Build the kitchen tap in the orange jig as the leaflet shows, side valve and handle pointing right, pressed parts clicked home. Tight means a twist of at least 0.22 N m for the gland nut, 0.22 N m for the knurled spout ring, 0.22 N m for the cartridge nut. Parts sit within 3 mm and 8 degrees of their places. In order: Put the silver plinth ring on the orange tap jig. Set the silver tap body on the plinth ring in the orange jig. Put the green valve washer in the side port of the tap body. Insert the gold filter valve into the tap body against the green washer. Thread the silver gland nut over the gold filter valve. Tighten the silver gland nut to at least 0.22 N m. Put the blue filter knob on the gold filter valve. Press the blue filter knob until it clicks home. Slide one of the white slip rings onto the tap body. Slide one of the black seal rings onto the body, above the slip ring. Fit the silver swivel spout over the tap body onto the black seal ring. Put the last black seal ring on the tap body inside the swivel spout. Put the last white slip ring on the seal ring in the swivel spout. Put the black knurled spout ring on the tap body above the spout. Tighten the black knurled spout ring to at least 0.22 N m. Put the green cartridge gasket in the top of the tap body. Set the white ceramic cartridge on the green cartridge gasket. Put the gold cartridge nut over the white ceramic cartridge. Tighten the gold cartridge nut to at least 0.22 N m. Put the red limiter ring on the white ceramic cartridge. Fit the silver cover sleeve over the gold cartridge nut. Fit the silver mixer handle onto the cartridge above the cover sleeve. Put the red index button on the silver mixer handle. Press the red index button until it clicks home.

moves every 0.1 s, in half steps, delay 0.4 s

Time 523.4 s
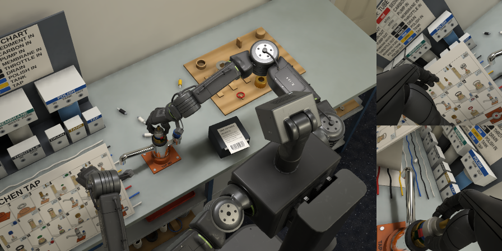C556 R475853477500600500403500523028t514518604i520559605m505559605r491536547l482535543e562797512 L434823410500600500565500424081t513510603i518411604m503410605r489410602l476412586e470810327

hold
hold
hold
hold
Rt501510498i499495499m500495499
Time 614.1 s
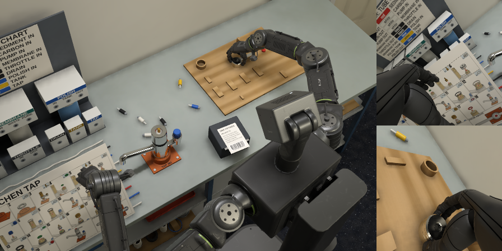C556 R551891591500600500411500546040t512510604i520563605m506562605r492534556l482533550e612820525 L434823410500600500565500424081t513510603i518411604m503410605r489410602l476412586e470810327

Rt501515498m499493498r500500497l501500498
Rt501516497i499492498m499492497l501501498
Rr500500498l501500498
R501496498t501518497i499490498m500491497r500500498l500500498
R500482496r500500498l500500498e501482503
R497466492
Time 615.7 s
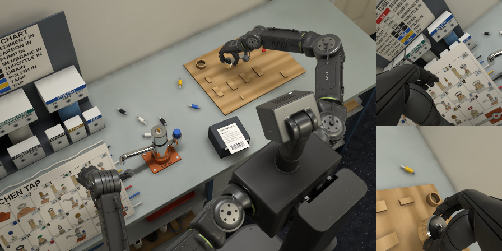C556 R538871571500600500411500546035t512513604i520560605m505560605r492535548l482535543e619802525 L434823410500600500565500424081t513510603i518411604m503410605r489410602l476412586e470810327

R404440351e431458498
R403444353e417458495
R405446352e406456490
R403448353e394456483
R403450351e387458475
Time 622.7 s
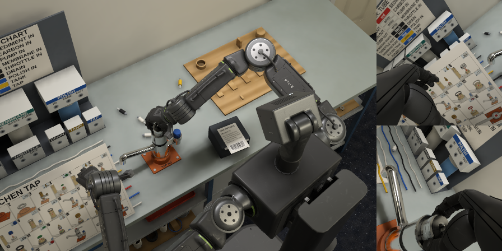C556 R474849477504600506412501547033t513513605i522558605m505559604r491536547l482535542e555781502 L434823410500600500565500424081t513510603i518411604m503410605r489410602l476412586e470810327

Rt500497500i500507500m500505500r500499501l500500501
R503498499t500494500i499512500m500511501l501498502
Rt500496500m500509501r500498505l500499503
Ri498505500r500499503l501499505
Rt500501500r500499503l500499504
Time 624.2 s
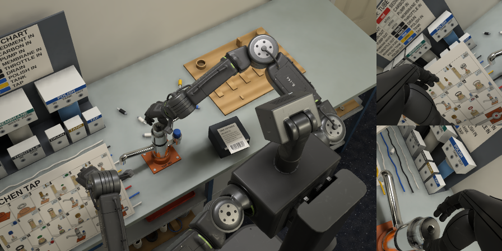C556 R475841479505600506412502548034t513516605i520562605m506563605r491534555l482533550e558777502 L434823410500600500565500424081t513510603i518411604m503410605r489410602l476412586e470810327

R595520652499522502500r500500502e607516559
R599524652499524502500e608522553
R602528652500526500500e607526546
R605532649498526499500e606528539
R608536648498528499500e602532533
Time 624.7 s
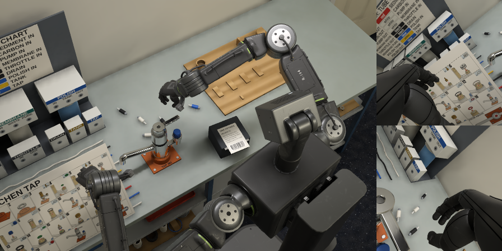C556 R488840504504600504418501557026t512521604i520559605m505559605r491534556l482533550e576777514 L434823410500600500565500424081t513510603i518411604m503410605r489410602l476412586e470810327

R612538645499528502500e599536526
R613538644499528502500e595536520
R614540642499528502500e589538515
R617542639499530502500e582540511
R618544637501530503500e581552508
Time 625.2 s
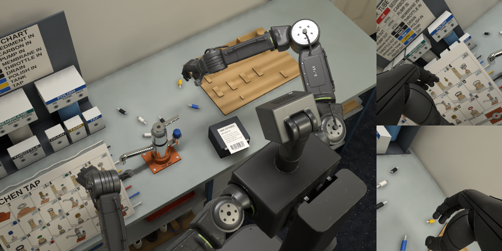C556 R508847533504600502429501571028t512519604i520559605m505560605r491534556l482533550e597783522 L434823410500600500565500424081t513510603i518411604m503410605r489410602l476412586e470810326

R620546634501530503500e576558505
R623548633502528501500e567552501
R624548630500528500500e555546499
R627550629502528501500e544540498
R629552625501528503500e532534499
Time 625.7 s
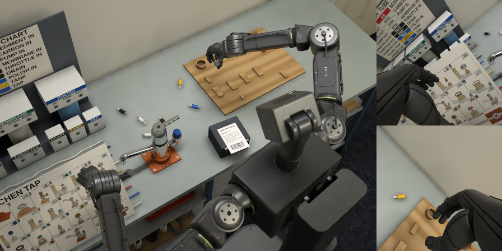C556 R530855561502600501445501583028t512519604i520559605m505560605r491534556l482533550e614791524 L434823410500600500565500424081t513510603i518411604m503410605r489410602l476412586e470810326

R629556621501526503500
R628558618501526503500
R628564613502524501500
R625568607502522501500
R611570591502520501500
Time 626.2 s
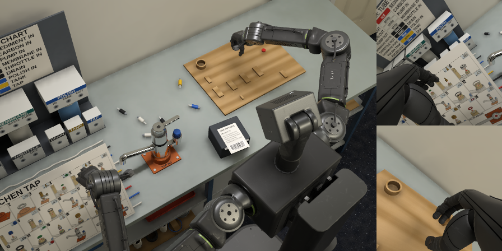C556 R554865586501600499461501592028t512519604i520559605m505560605r491534556l482533550e623799523 L434823410500600500565500424081t513510603i518411604m503410605r489410602l476412586e470810326

R591570572504516502500
R563562548504512502500
R537552528
R516534513
hold
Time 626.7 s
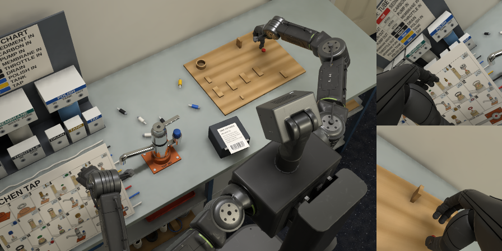C556 R577879606500600499474501597028t512519604i520559605m505560605r491534556l482533550e622809524 L434823410500600500565500424081t513510603i518411604m503410605r489410602l476412586e470810327

hold
R501502498
hold
hold
hold
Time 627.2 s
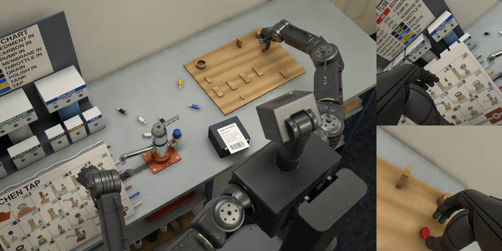C556 R582886610500600500477500597028t512519604i520559605m505560605r491534556l482533550e619814525 L434823410500600500565500424081t513510603i518411604m503410605r489410602l476412586e470810326

hold
R499498497
R498498495
hold
hold
R501498498
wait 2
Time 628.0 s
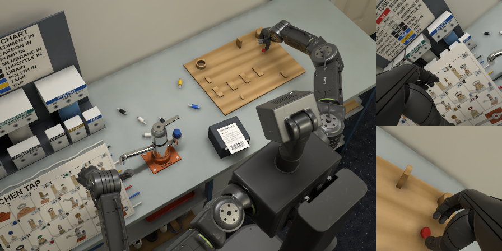C556 R582886609500600500477500597028t512519604i520559605m505560605r491534556l482533550e619814525 L434823410500600500565500424081t513510603i518411604m503410605r489410602l476412586e470810327

hold
R502512496
R502524496e485510503
R502532496
R501532498t501503500i500498500m500498500
R501524498t501505500i500495500m500496500
R501516498m500496500
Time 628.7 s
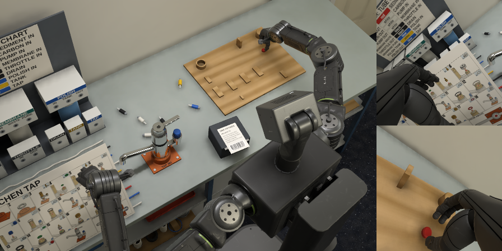C556 R582888609500600500477500597028t512519604i520559605m505560605r491534556l482533550e619815525 L434823410500600500565500424081t513510603i518411604m503410605r489410602l476412586e470810327

Rt500504500i500495500m500496500
Rt500503500i500495500m500496500
Rt500503500i500495500m500496500
Rt500503500i500495500m500495500
Rt500499500i500499500m500495500
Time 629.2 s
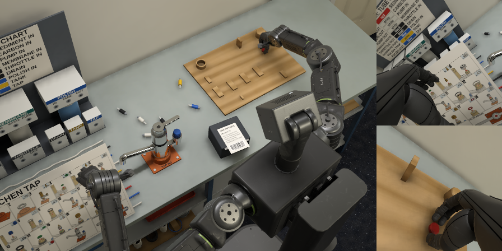C556 R582892609500600500477500597019t513523604i520554605m505555605r491534556l482533550e616817525 L434823410500600500565500424081t513510603i518411604m503410605r489410602l476412586e470810327

Rt500501500i500499500m500499500
Rt500506499i500497499m500499499r500500499
Rt501509498i499496499r500500497l501500498
hold
Ri499495499m500497499l501500498
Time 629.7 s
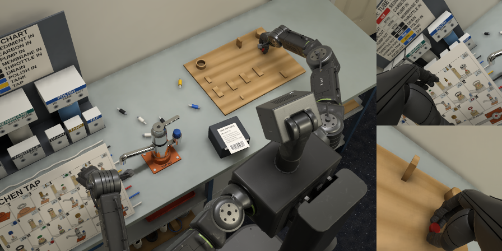C556 R582892609500600500477500597014t513524605i520550606m505550606r491534556l482533550e616817525 L434823410500600500565500424081t513510603i518411604m503410605r489410602l476412586e470810327

Rm500496499r500500498l500500498
Rr500500498
R501496498i499495498r500500498l500500498
R500482496t501507498r500501498
R493464492t501508498l501501498
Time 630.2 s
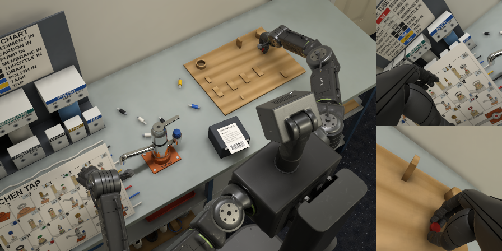C556 R582892609500600500477500597012t513526604i520550606m506551605r491534552l482533548e616817525 L434823410500600500565500424081t513510603i518411604m503410605r489410602l476412586e470810327

R475442478500496500500r500501498
R453428460500494500500l500501499
R425418436500490500500r500501499l500501499
R402414416500488500500t501510497m499496498r500501499
R386416398500484500500r500501499l500500499
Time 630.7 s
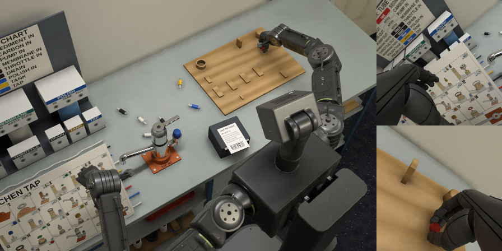C556 R580888608500600500477500597012t513525604i520549605m506551605r492535550l482534545e618814525 L434823410500600500565500424081t513510603i518411604m503410605r489410602l476412586e470810327

R380420388500484500500i499495498r500501499l500500499
R376424382498482499500
R375428377498482499500
R376434373497480501500
R378438370499480502500e457464505
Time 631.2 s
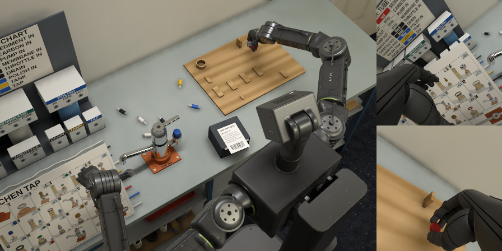C556 R562873593500600501469499595011t513526604i520549605m505550605r492536548l482535543e624804524 L434823410500600500565500424081t513510603i518411604m503410605r489410602l476412586e470810327

R380440366499480502500
R381442364498480499500
R383444361498478499500
R385446360498478499500e419464501
R389450357498478499500e410462496
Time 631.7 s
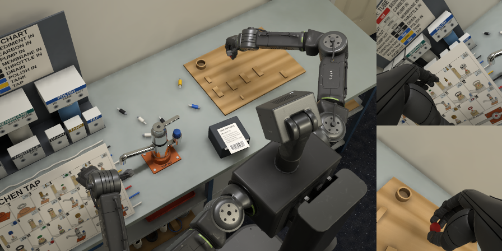C556 R538860569500600501458499591011t513526604i520549605m505550605r492536548l482535543e618797524 L434823410500600500565500424081t513510603i518411604m503410605r489410602l476412586e470810327

R392452356497480501500e402456490
R393452355499480502500e396454483
R395454354499480502500e392450474
R399456351500480500500
R401458348500480500500
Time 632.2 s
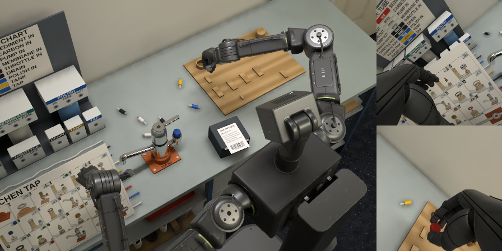C556 R515850542500600500446500584011t513526604i520549605m505550605r492536548l482535543e603790524 L434823410500600500565500424081t513510603i518411604m503410605r489410602l476412586e470810327

R404460347500482500500e385466452
R407464344497482501500e384464440
R410470343497482501500e385450423
R415476346499484502500e389454414
R427486359499486502500e401468417
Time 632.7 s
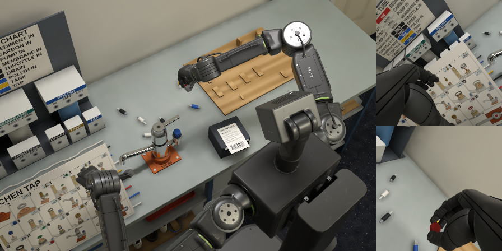C556 R495841513500600501435500576011t513526604i520549605m505550605r492536548l482535543e581782518 L434823410500600500565500424081t513510603i518411604m503410605r489410602l476412586e470810327

R440498377499488502500e415488429
R461514410
R476524442499494502500
R491522470
hold
